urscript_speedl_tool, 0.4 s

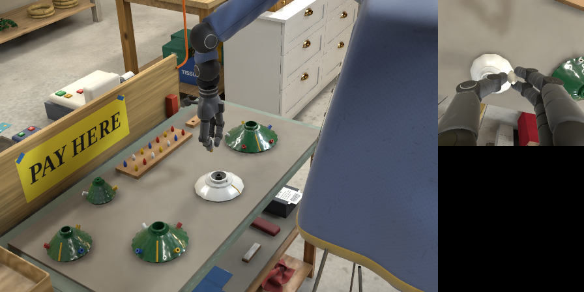R -56 932 1471, 0 100 0, 36 0 93, 8, tips 0 -17 176, 15 15 178, -15 11 177. Base. Camera 1070, -2 54 84, 100 3 0

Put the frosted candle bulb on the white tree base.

speedl(in_tool([-0.094, -0.154, -0.005, 0.00, 0.00, -1.21]), a=5)
rq_move(255)
set_thumb([0.000, 0.000, 0.000])
set_index([0.000, 0.000, 0.000])
set_middle([0.000, 0.000, 0.000])
set_base([0.000, 0.000, 0.000])
